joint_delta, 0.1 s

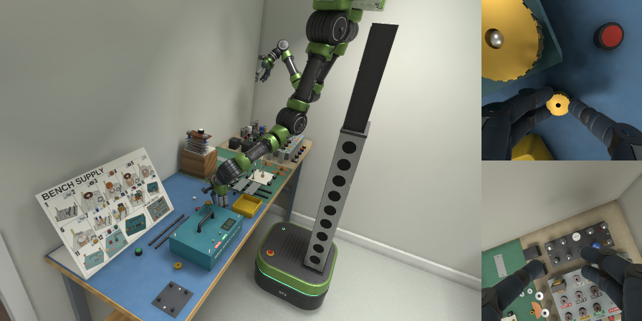R joints 17 12 128 48 -110 110, 534 -265 1243, 37 -4 -93, -26 -96 -6, 42, tips 0 -30 145, 12 29 147, -12 29 146. L joints 64 10 58 42 -76 73, 322 559 825, 0 0 -100, 88 -48 0, 15, tips 0 15 145, 12 -17 147, -12 -18 146. Torso joints 828. Base. Camera -145 1382 1556, 37 -81 -46, -88 -46 9

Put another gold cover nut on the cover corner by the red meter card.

R500500500500500500499t500500500i500500500m500500500 L497470609490443556486t500491496i500509497m500507498 B500500500
